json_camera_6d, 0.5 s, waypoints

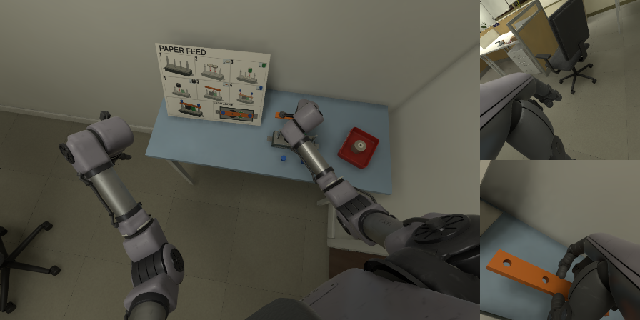R 235 -170 899, 0 31 95, 34 -90 29, 10, tips 15 28 108, 22 62 109, 5 45 63, -12 42 56, -28 39 51. L -402 18 676, -6 20 98, 88 -46 15, 96, tips 15 12 123, 26 -105 124, 5 -106 125, -16 -106 122, -40 -102 103. Base. Camera 887, 0 -31 -95
{"right": {"position": [0.235, -0.170, 0.899], "rotation": [-0.941, -0.323, 0.103, 0.339, -0.896, 0.289], "gripper": 0.010, "thumb": [0.015, 0.028, 0.108], "index": [0.022, 0.062, 0.109], "middle": [0.005, 0.045, 0.063], "ring": [-0.012, 0.042, 0.056], "little": [-0.028, 0.039, 0.051]}, "left": {"position": [-0.402, 0.018, 0.676], "rotation": [-0.477, -0.867, 0.145, 0.877, -0.457, 0.150], "gripper": 0.096, "thumb": [0.015, 0.012, 0.123], "index": [0.026, -0.105, 0.124], "middle": [0.005, -0.106, 0.125], "ring": [-0.016, -0.106, 0.122], "little": [-0.040, -0.102, 0.103]}, "base": [0.000, 0.000, 0.000]}

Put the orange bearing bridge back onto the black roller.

{"right": {"position": [0.234, -0.111, 0.858], "rotation": [-0.938, -0.330, 0.108, 0.347, -0.890, 0.296], "gripper": 0.000, "thumb": [0.017, 0.036, 0.106], "index": [0.022, 0.054, 0.106], "middle": [0.005, 0.045, 0.063], "ring": [-0.012, 0.042, 0.056], "little": [-0.027, 0.040, 0.051]}, "left": {"position": [-0.402, 0.018, 0.676], "rotation": [-0.477, -0.867, 0.144, 0.877, -0.457, 0.151], "gripper": 0.096, "thumb": [0.015, 0.012, 0.123], "index": [0.026, -0.105, 0.124], "middle": [0.005, -0.106, 0.125], "ring": [-0.016, -0.106, 0.122], "little": [-0.040, -0.102, 0.103]}, "base": [0.000, 0.000, 0.000]}
